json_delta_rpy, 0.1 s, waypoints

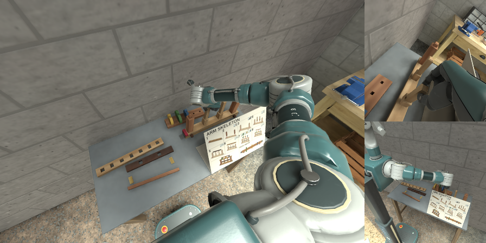R 521 -409 214, 14 -4 -99, -1 -100 4, 6, tips 16 32 124, 17 60 126, 7 45 63, -11 43 56, -22 41 51. Base. Head -27 56. Camera 116 -38 867, 50 -25 -83, -45 -89 0

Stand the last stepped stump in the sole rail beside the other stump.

{"arm": {"position": {"x": 4.5, "y": 0.0, "z": -14.0}, "rotation": {"roll": 0.0, "pitch": 1.0, "yaw": 0.0}, "grip": 0.00, "thumb": {"thumb_x": 4.0, "thumb_y": 31.3, "thumb_z": -13.1}, "index": {"index_x": 5.0, "index_y": -29.6, "index_z": -14.6}, "middle": {"middle_x": -0.1, "middle_y": -0.5, "middle_z": 0.5}, "ring": {"ring_x": 0.7, "ring_y": -0.6, "ring_z": 0.6}, "little": {"little_x": 0.4, "little_y": 0.0, "little_z": 0.0}}, "base": {"forward": 0.4, "left": 0.0, "turn_left": 0.0}, "head": {"pan": -0.2, "tilt": 0.0}}
